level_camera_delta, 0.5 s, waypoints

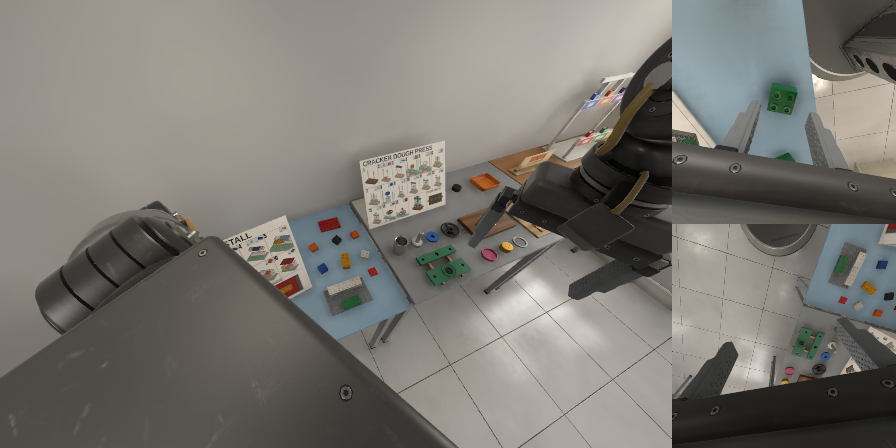R 247 256 152, 0 100 0, -78 0 62, 110. L -222 751 135, 0 100 0, -7 0 -100, 51. Base. Camera 806, 0 76 64, 100 0 0

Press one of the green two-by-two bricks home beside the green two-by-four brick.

R501501501 L502508502500500499500
